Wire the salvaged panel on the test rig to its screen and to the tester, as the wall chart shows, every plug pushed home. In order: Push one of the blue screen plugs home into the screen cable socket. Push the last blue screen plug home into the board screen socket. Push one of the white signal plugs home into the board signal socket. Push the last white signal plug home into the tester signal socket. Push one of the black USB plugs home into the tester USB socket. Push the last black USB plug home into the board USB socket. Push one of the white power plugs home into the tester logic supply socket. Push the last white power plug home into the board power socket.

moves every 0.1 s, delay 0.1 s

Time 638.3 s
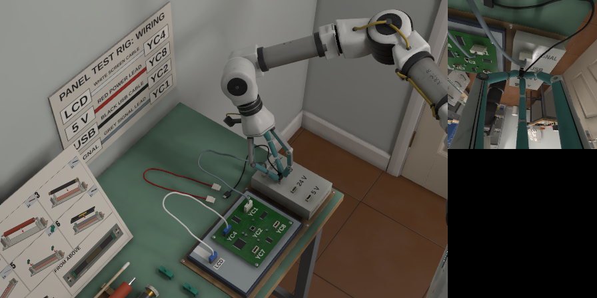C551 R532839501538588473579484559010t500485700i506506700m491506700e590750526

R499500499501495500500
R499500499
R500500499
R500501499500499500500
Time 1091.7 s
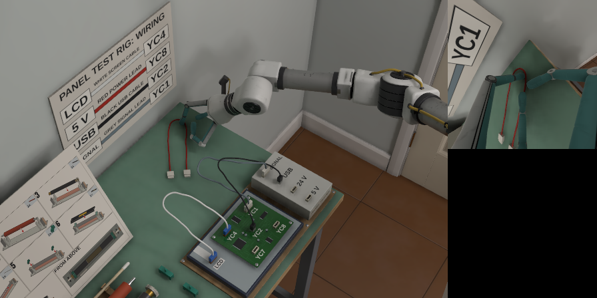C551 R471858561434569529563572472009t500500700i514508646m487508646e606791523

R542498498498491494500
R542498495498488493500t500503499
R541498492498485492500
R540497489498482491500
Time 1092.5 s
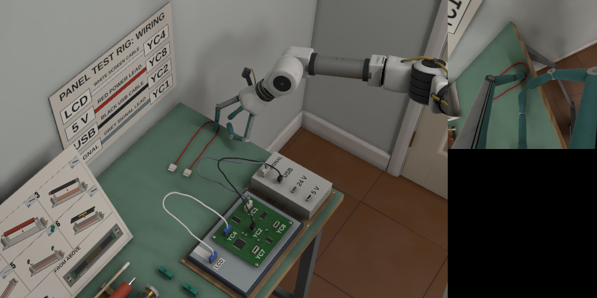C551 R496858555441581505580559494009t500500700i514508646m487508646e625787529

R531498480500479491500
R527498479501481491500
R525499478501482492500t500503499
R524499477501482492500
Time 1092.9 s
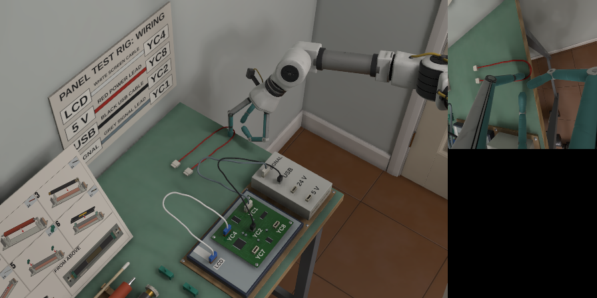C551 R505858548449586494585552511009t500500700i514508646m487508646e628786530

R523499477501482493500
R523499477501482493500
R522499477501483493500
R519499480501485493500
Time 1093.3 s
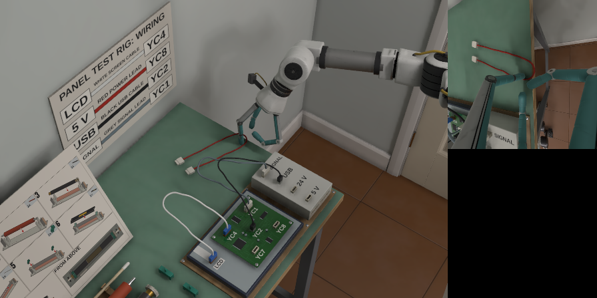C551 R512858541457589486585546528009t500501699i514508646m487508646e630784531

R515498483501488494500
R509494488501492496500
R504488493t500501500
R499478496
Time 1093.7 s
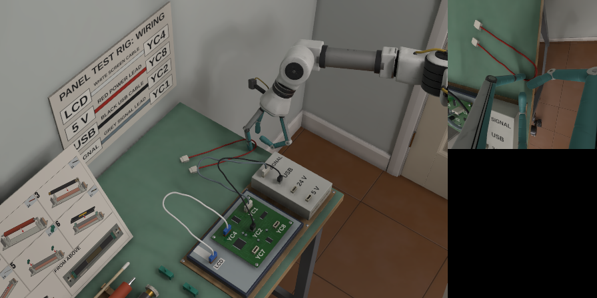C551 R516857537463591483583541537010t500503699i514508646m487508646e630783531

R497470497t500498501
R496469497
R496474498
R498483498t500499500
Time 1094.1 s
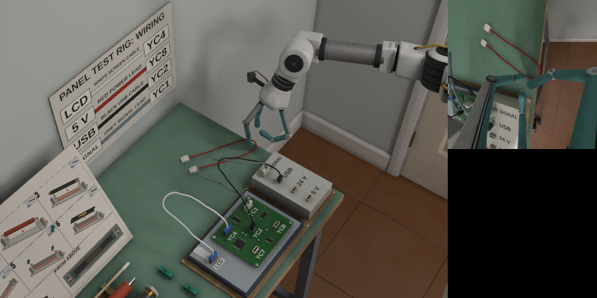C551 R515849536463591483583541537009t500501700i514508646m487508646e630780532

R499490498
hold
hold
hold
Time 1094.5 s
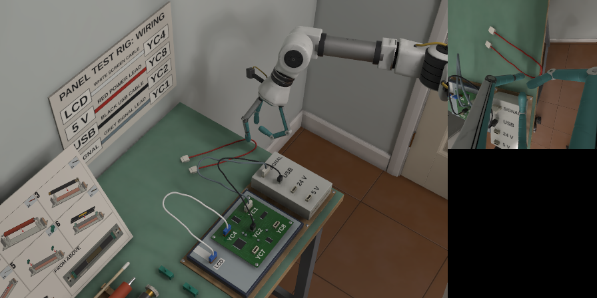C551 R514847536463591483583541537009t500500700i514508646m487508646e629780532

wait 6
R492495501499501502500
R483492504499501503500
R469487509498502506500
R459483512497502508500
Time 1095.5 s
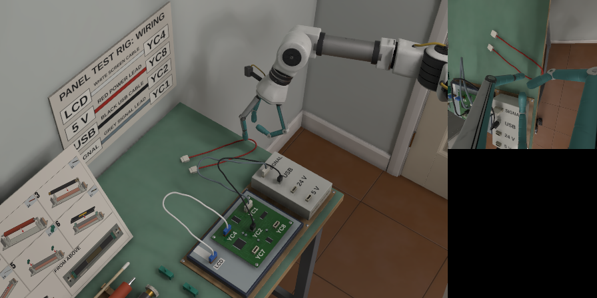C551 R510845538460590482583543536009t500500700i514508646m487508646e626780532

R452480514496502510500
R449478515496503510500
R448478515496503510500
R449479515497503510500
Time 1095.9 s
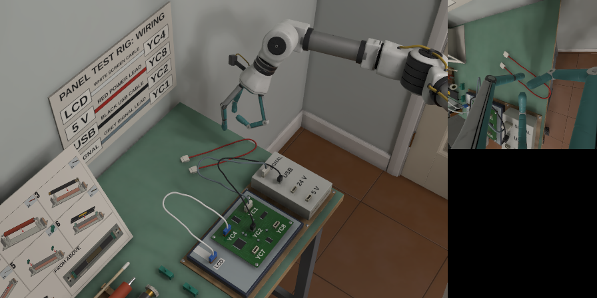C551 R494839543451585479579553532009t500500700i514508646m487508646e614781529

R456482512497503509500
R465485509498502508500
R478490505499502505500
hold
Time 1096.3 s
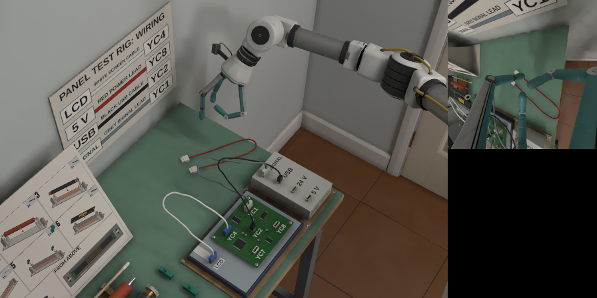C551 R481834547444580477574561528009t500500700i514508646m487508646e604781526

hold
hold
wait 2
Rt500495502i501501506m498501506
Rt500472507i513507528m487507528
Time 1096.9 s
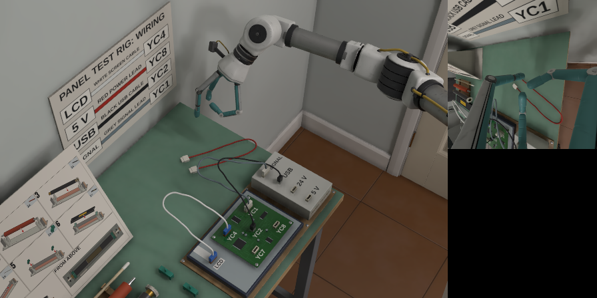C551 R480833547443579478574561528009t500500700i514508646m487508646e603781526

Rt500438507i538522549m461522549
Rt500423501i556532545m444532545
Rt500434492i548528524m452528524
Rt500464492i526515506m473516505
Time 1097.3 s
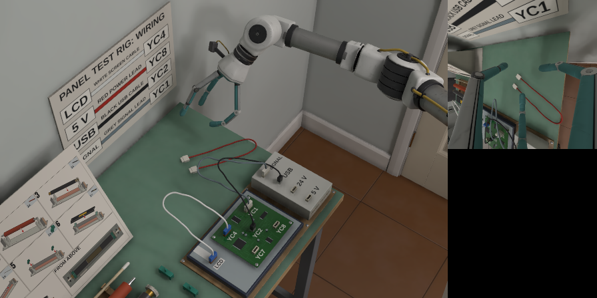C551 R480833547443579478574561528133t500427706i563536699m437536699e603781526

Ri513508499m487508499
Ri507504499m493504499
hold
Rt500505500i494496500m506496500
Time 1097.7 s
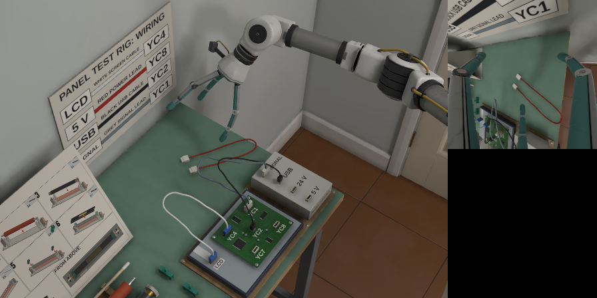C551 R480833547443579478574561528175t500404700i583548699m417548699e603781526

R500499498t500511500i489494500m511494500
R500500497500500501500t500511500i490494500m510494500
R500500495t500511500i490494500m509495500
R500501494t500511500i490494500m510494500
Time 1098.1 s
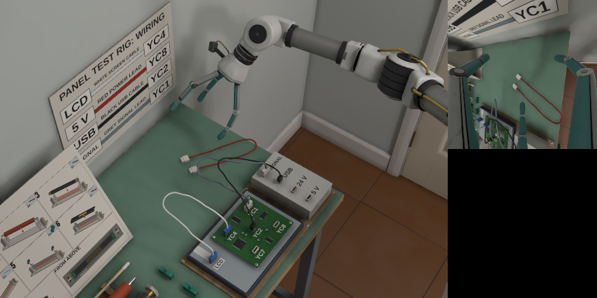C551 R480833547443579478574561528155t500415700i572542700m428542700e604781526

R500501494499500501500t500511500i490494500m510494500
R500501495499500502500t500510500i490494500m510494500
R500502495t500511500i490494500m510494500
R501501495t500511500i490494500m510494500
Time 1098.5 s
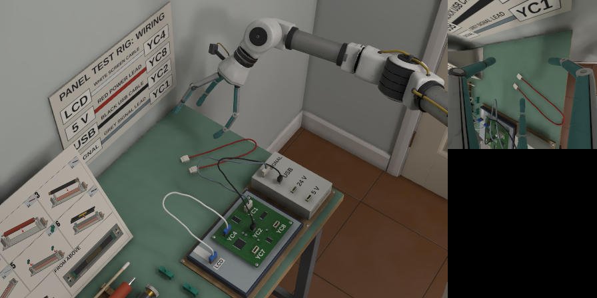C551 R480834546441578478573563527126t500429700i559534700m440535700e604782526

R501502494500500501500t500511500i490494500m510494500
R500502494500500501500t500511500i490494500m510494500
R500502494t500511500i490494500m510494500
R500501494499500502500t500511500i490494500m510494500
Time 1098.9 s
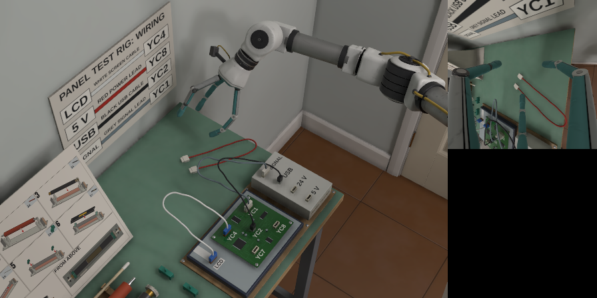C551 R479835545441577477572564527096t500444700i546526699m453527700e605783526

R500501494t500511500i490494500m510494500
R500501495t500512500i489494500m510494500
R500502495500500501500t500512500i489494500m510494500
R500502495500500501500t500512500i489494500m511494500
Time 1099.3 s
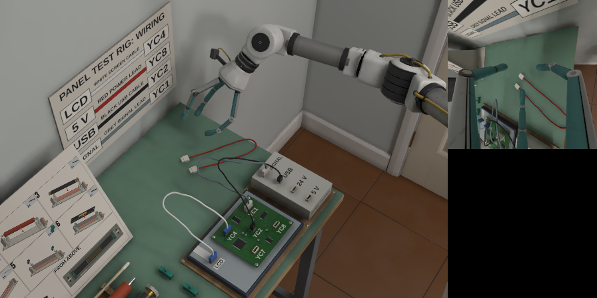C551 R479836543439576477571565527067t500459700i533519700m465520700e606784525

R500502494500500502500t500513500i489494500m511494500
R500501494t500513500i489494500m511494500
R500501494t500504500i499499500m502499500
R500501494499501501500t500506498i493496498m508496498
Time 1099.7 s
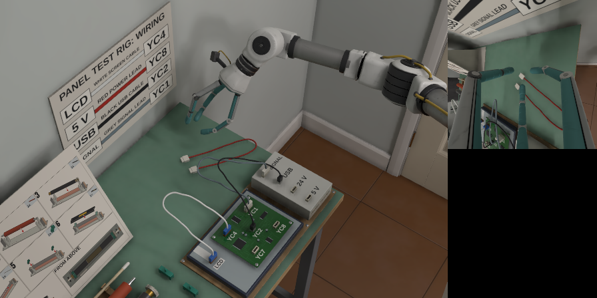C551 R479837542438575477570566527036t500475700i520512700m479512700e607786525

R500502495499501501500t500504500i498499500m502499500
R500502495t500504499i496498499m504498499
R500502495500500502500t500508498i491495497m509494497
R500501494t500501500i499500500m501499500
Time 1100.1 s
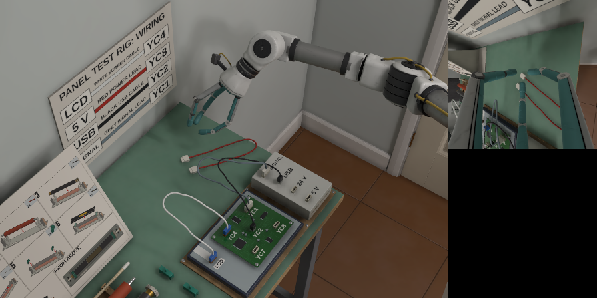C551 R479838541437574477570567525028t500479699i517510699m482511699e608787525

R500501494500500502500t500506499i494496499m506496499
R500501494t500497502i505502503m496502503
R500502494499500501500
R500502494499500501500m496502501
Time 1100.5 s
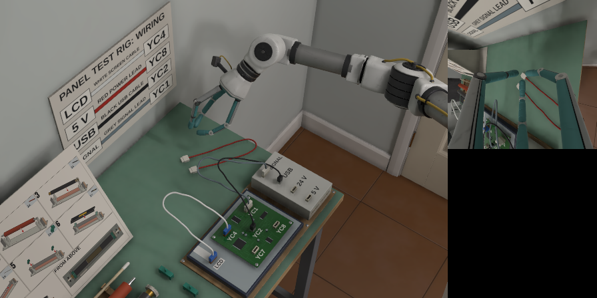C551 R478839540436573477569568525020t500483699i514508699m486508699e609788525

R500502494t500499500i501501500
R500501494500500502500
R500501495
R500501495500500502500
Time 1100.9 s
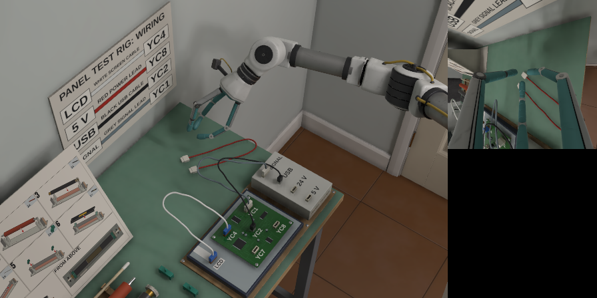C551 R478840538435572476568569525026t500481699i516509700m483509699e610789525

R500501495
R500502495499500501500
R500502494
R500502494499500501500
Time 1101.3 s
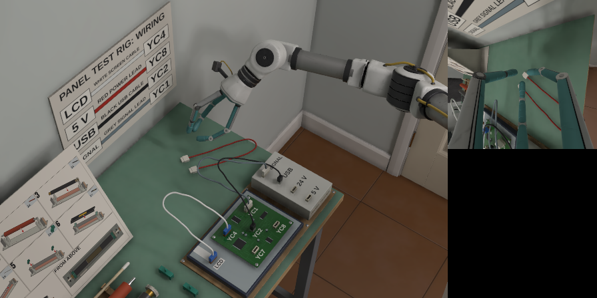C551 R478841537434571476567570525026t500481699i516509699m483509699e610790525

R500502494
R500501495500500502500
R500500496
R500500497
